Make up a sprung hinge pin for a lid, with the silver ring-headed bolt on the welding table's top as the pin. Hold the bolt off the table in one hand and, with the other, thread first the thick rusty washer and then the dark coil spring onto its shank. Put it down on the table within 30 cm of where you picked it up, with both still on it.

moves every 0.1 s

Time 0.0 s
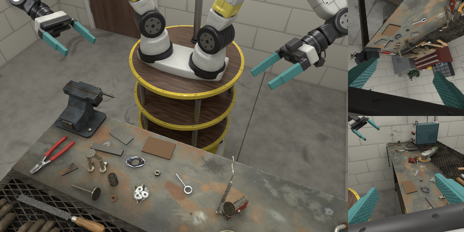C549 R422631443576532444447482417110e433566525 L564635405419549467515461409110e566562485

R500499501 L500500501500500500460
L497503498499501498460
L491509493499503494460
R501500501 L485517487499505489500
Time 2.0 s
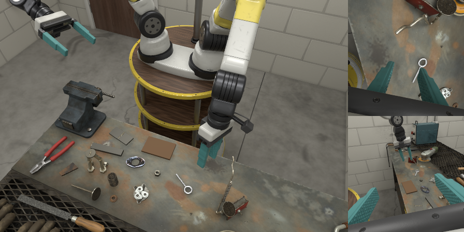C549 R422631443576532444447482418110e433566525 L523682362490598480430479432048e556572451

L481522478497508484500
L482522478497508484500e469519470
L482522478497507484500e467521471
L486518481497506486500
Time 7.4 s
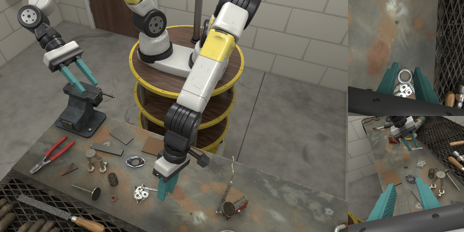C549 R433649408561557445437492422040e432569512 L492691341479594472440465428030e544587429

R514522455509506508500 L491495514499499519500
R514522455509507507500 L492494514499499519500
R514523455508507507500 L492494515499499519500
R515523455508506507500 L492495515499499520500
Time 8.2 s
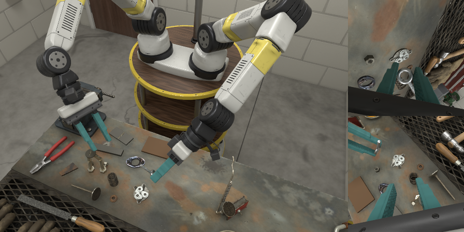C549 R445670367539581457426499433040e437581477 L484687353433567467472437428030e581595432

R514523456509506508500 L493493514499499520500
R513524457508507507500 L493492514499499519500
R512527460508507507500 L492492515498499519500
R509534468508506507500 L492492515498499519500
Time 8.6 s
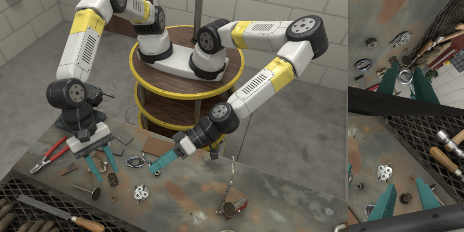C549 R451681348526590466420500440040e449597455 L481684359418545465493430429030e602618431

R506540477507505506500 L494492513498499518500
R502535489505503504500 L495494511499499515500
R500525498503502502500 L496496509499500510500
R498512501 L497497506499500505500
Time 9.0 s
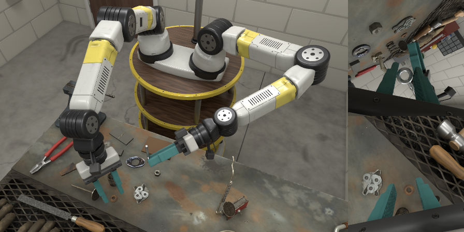C549 R453696341519595473417501444040e455611445 L479682363411526463509429430030e614642432

hold
R500499502
hold
hold
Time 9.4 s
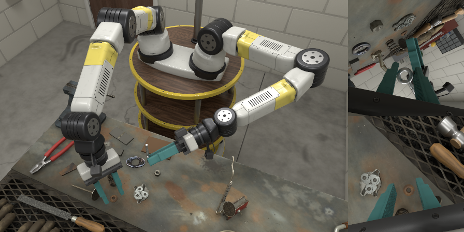C549 R453697341518595473417500444040e455611444 L479681364410524463510429430030e614644432

L500499501
R499498502
R499498503
hold
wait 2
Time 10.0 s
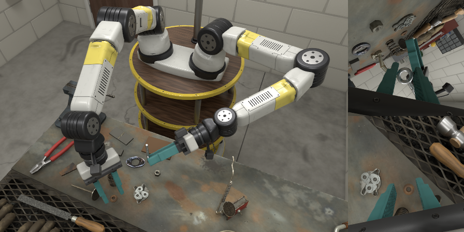C549 R453697342518595473417500444040e455611445 L479681364410524463510429430030e614644432

R499506501
R499512500500500501500
R499513500
R500510501
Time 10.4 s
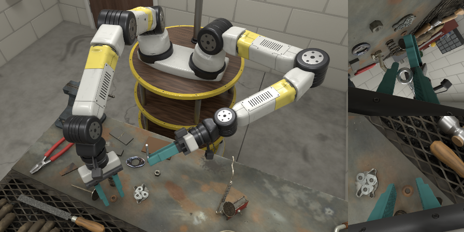C549 R453701341518595473417500444040e455613444 L479681364411524463510429430030e614644432

R499509502
R499507502
R500504502
hold
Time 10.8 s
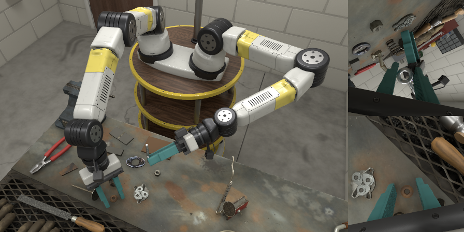C549 R452704341518595473417500444040e455614443 L479681364411524463510429430030e614644432

hold
R500501502500501500460
hold
hold
hold
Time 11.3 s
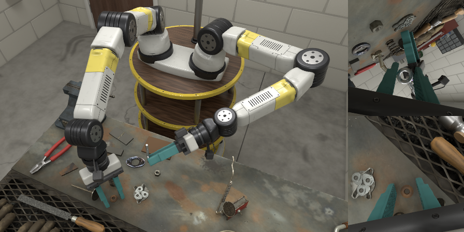C549 R452704341517595473416500445040e455614443 L479681364411524463510429430030e614644432

hold
hold
hold
hold
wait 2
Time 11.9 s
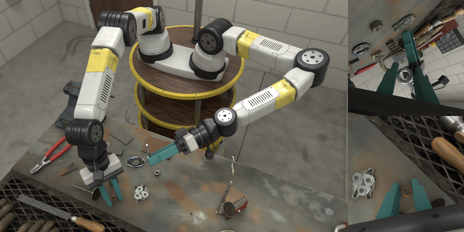C549 R453704341517595473416500445023e455614443 L479681364411524463510429430030e614644432

R499489501499499500500
R500476502499497500500
R502462504500496500500
R505455506501495500500
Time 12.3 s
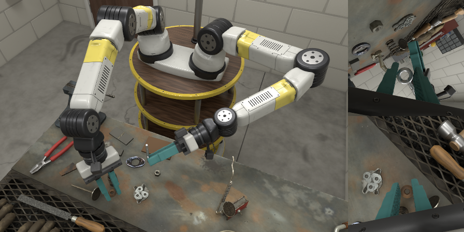C549 R453692342518595473419499441023e455610445 L479681364410524463510429430030e614644432

R510452509500494500500
R515454513500493500500
R520458518500492500500
R525463522500491500500
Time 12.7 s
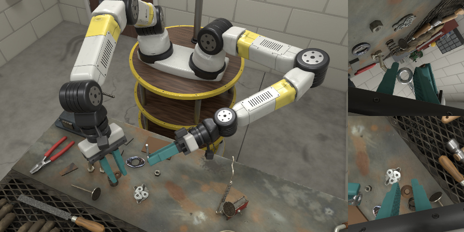C549 R461673348521595475426499432023e458600451 L479681364410524463510429430030e614644432

R530468526501491500500
R532471527501490500500
R533474527500490500500
R530478526500491500500
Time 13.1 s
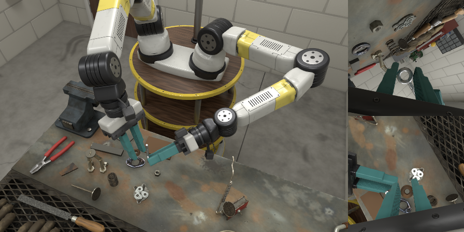C549 R476661359524595478437498422023e462588460 L479681364410524463510429430030e614644432

R522487520501493500500
R514497513501496500500
R506501507
R502500503
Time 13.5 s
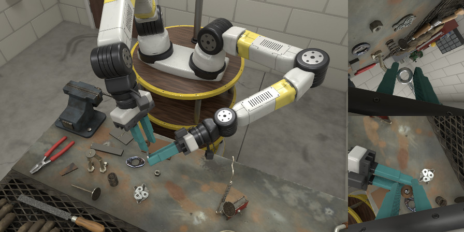C549 R481659363525595481441499419023e465584465 L479681364411524463510429430030e614644432

R500499502
hold
hold
R499502503
R499504504
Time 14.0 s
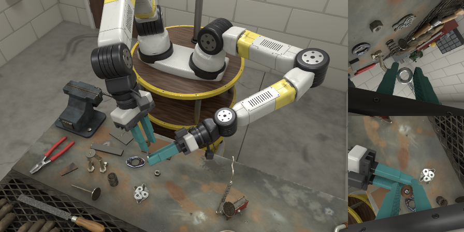C549 R481660364525595481441499419023e465583465 L479681364411524463510429430030e614644432

R499504503
R500504502
R500505501
R499505502
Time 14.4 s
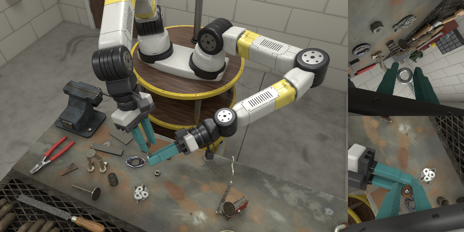C549 R481662364525595480441499419023e464583465 L479682363411525462510430430030e614644432

R499504502
hold
hold
R500500502
R500497502
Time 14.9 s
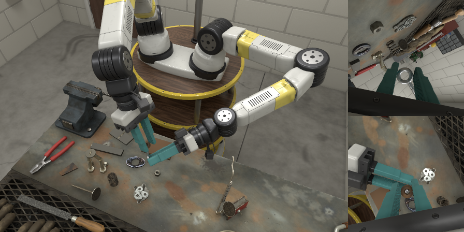C549 R481662364525595480441499419023e464583465 L479682364411525462510429430030e614643432

hold
R500501502e495503497
R500503502e495504497
R499505502e498504496
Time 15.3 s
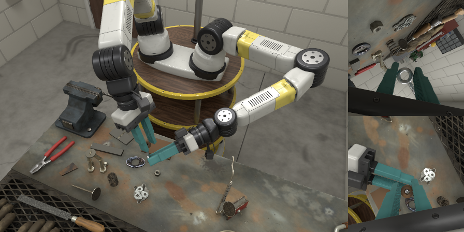C549 R481662364525595480441499419023e463583465 L479682364411524463510429430030e614644432

Re500504496
hold
hold
R500500502
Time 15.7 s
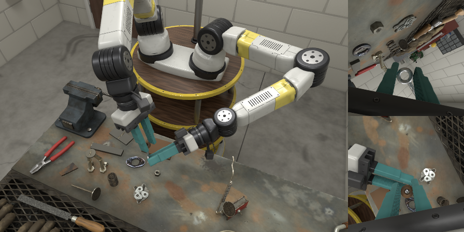C549 R481662364525595480441499419023e463583465 L479682364411525463510429430030e614643432

R500498502
R500498502
R500500502
R499503502
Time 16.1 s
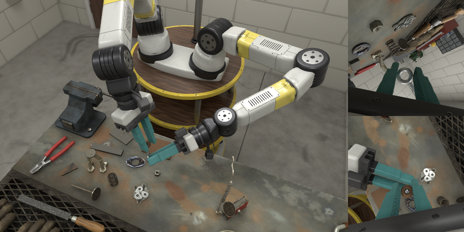C549 R481661364525595480441499419023e463583465 L479681364411524463510429430030e614644432

R499505502
R499505502
hold
hold
R500500503
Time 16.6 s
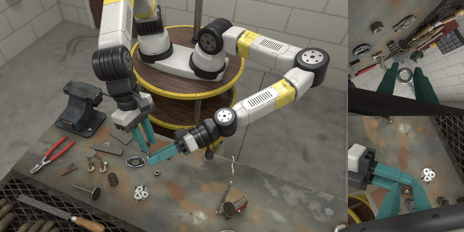C549 R481662364525595480441499419023e463583465 L479682364411525463510429430030e614643432

R500497503
hold
R500499502
R499502502
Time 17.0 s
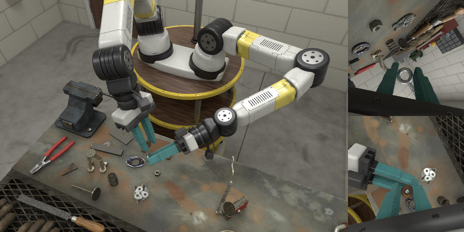C549 R481662364525595481441499419023e463583465 L479681364410524463510429430030e614644432

R499504502
hold
hold
hold
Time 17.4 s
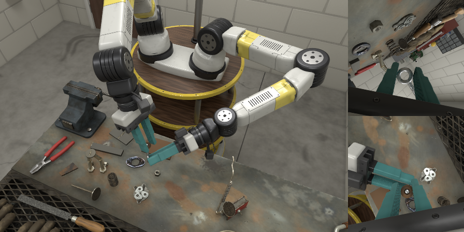C549 R481663364525595480441499419023e463583465 L479681364410524463510429430030e614644432

R500510502
R500521502
R499524502
R499520502500499500510
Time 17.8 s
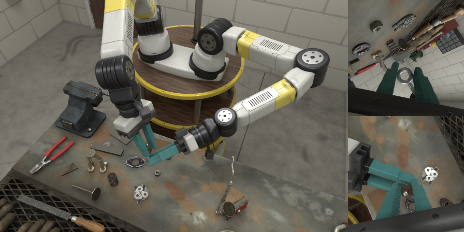C549 R481670364525595480441499419023e463584464 L479681364410524463510429430030e614644432

R500512502
hold
hold
hold
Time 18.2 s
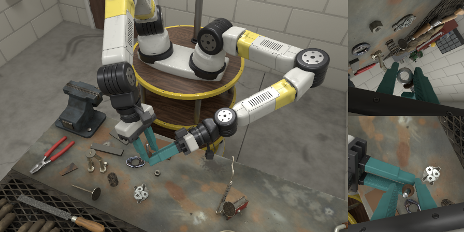C549 R481673365525595481442499419033e463585463 L479681363411524462510429430030e614644432

hold
R499486501500501499500
R497472501499503499514
R487466498499507500500 L499499502
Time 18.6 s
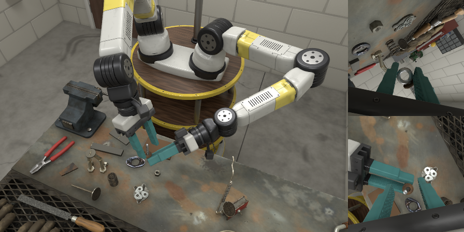C549 R480666364525595479439499421047e463584465 L479681364410524463510429430030e614644432

R477470495500511500500
R465489492500514499500
R457510490499516499500
R454524489499518499500
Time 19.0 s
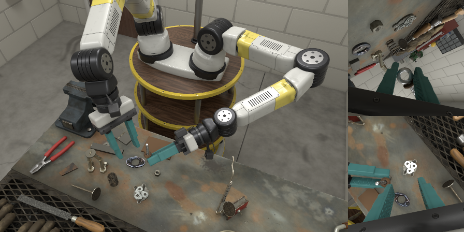C549 R464664360521594474422500437047e460584465 L479681364411524463510429430030e614644432

R458529490499517499500
R465536493499516500500
R475539495499514500500
R486534498500509500500
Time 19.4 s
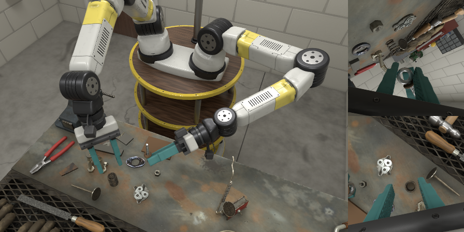C549 R451680356515594470410500456047e456589461 L479681364411524463510429430030e614644432

R495524500499505500500
R499512502499503500500
R500503502
hold
hold
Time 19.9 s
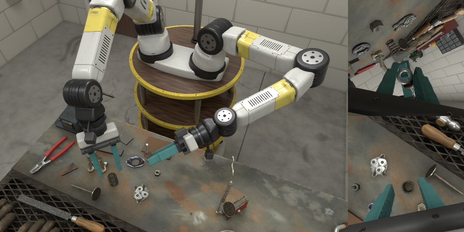C549 R450685356514594469409500459047e456590459 L479681364410524463510429430030e614644432

R499511501500499500500
R499524500
R499527501
R500522502
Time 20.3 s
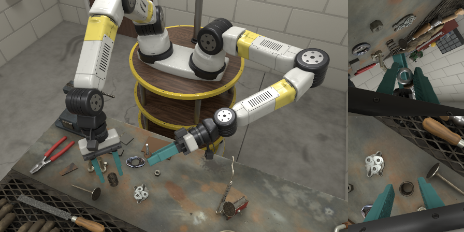C549 R450694356515594469409500458047e456594456 L479682364411524463510429430030e614644432

R500512502
hold
hold
R499499501500500500460
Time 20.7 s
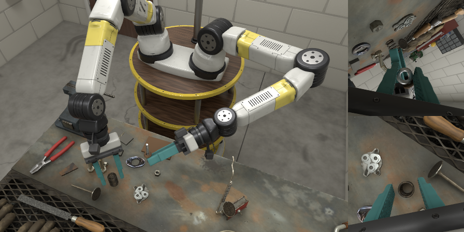C549 R450697356515594469409500458047e455595456 L479681364411524463510429430030e614644432

R499499501500500500460
R500499501500500500460
R500499502
hold
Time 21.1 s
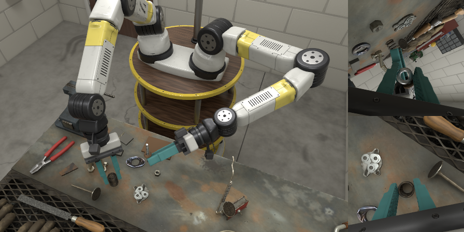C549 R450697356514594469409500458028e455595455 L479681364411524463510429430030e614644432

R499499501500500500469
hold
hold
R500499502
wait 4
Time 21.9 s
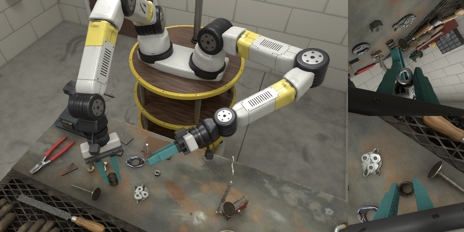C549 R450697356514594469409500458028e455595455 L479681364411524463510429430030e614644432

R499488501
R500476501
R502465502
R504457503
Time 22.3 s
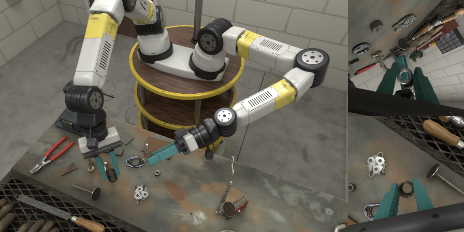C549 R450688356514594469409500458028e457591458 L479681364410524463510429430030e614644432

R508454504
R513455506
R520458507
R526462509
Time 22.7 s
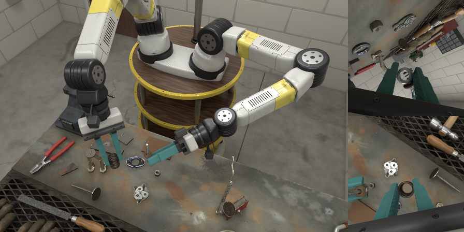C549 R457668358514594469409500458028e461584464 L479681364410524463510429430030e614644432

R532466511
R535470512
R535474512
R532478512
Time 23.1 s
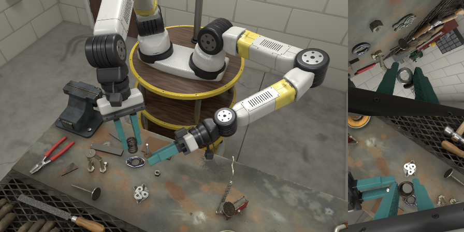C549 R472655362514594469409500458028e468578471 L479681364410524463510429430030e614644432

R524487509
R515497506
R507500503
R502500502
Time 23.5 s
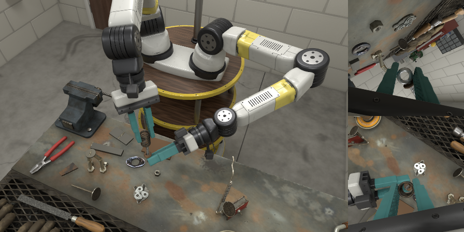C549 R479652364514594469409500458028e471576473 L479681364411524463510429430030e614644432

hold
hold
R500507503
R500515503e496503496
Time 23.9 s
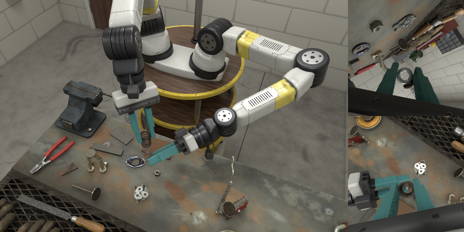C549 R480654365514594469409500458028e471576473 L479681364411524463510429430030e614644432

R500520502
R498521501
R499519501
R499516501500500500517
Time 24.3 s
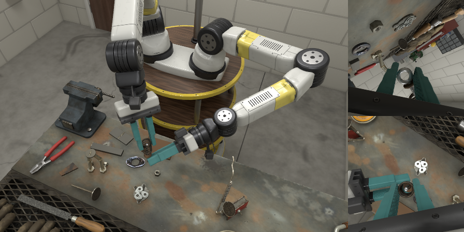C549 R480663365514594469409500458028e470577472 L479681364411524463510429430030e614644432

R499509501
hold
hold
hold
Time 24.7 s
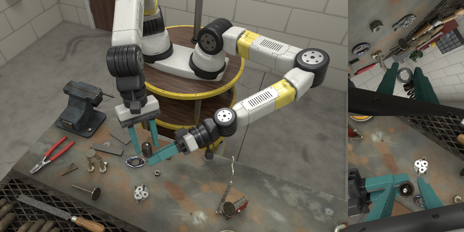C549 R480666364514594469409500458045e470578471 L479681364411524463510429430030e614644432

R500499502
hold
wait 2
R499489501
R498478502
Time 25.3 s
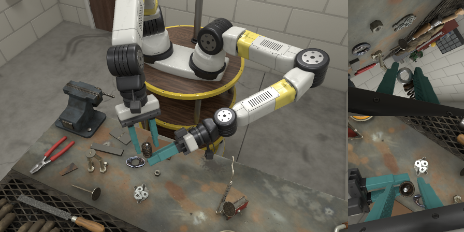C549 R480664364514594469409500458045e470578471 L479682364411524463510429430030e614644432

R492472508
R483471515 L500498501
R473478522 L501491499501499496500
R467489526 L503486494502499492500
